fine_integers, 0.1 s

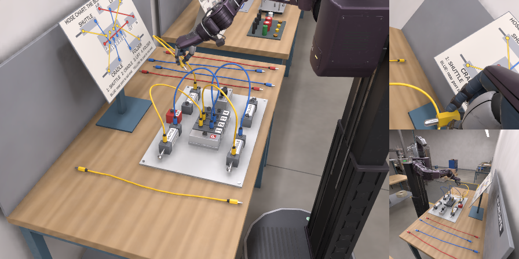R 534 -116 1171, 24 -3 -97, 95 23 23, 0, tips 4 32 103, 15 48 105, 6 38 52, -8 36 47, -18 35 43. Base. Camera 432 1050 1839, 4 -77 -64, -100 -5 -1
53408,-11607,117144,18207,22933,1942,0,408,3151,10276,1456,4819,10491,578,3777,5247,-843,3603,4717,-1804,3469,4310,0,0,0

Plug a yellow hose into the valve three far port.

51145,-17313,119316,15428,23847,1798,0,2107,6051,8776,1921,1907,8716,575,3784,5326,-851,3620,4685,-1757,3391,4354,-2,1,0
